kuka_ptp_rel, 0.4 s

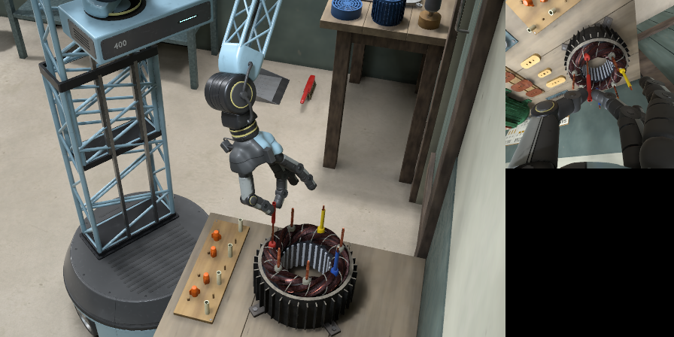R joints -40 56 -54 121 -74 -45 -2, 713 -3 1087, 40 11 -91, -9 99 7, 4, tips 0 -15 176, 30 94 176, 0 12 178, -30 95 176. Torso joints 758. Base. Camera 1484 -677 2140, -57 46 -68, 62 78 1

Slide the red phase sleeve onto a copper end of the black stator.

PTP_REL {A1 0.80, A2 1.98, A3 1.46, A4 -0.36, A5 2.91, A6 -0.16, A7 -1.93}
GRIP(0.0)
